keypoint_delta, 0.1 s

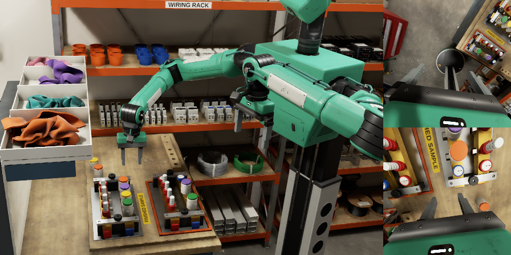R -187 905 1558, 0 100 -1, -97 0 -23, 54. L 208 574 1172, 0 100 0, -56 0 83, 110. Base. Camera 1039, 3 43 90, 100 -6 0

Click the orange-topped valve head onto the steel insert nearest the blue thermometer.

R455511520498501501498500501 L500500500 B500500500
